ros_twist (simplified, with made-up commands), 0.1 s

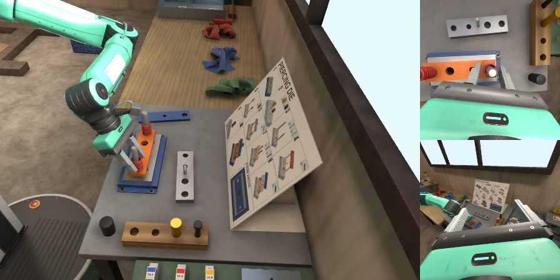R 451 -312 411, 77 62 -15, 63 -77 11, 110. L 564 -12 85, 45 -6 -89, -13 -99 0, 42. Camera 785 -515 671, -4 72 -69, 99 11 5

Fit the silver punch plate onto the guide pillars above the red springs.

right_twist: {linear: {x: 0.000, y: 0.000, z: 0.000}, angular: {x: 0.00, y: 0.00, z: 0.00}}
right_gripper: {position: 0.110}
left_twist: {linear: {x: 0.002, y: 0.009, z: 0.102}, angular: {x: 0.02, y: 0.03, z: 0.08}}
left_gripper: {position: 0.042}
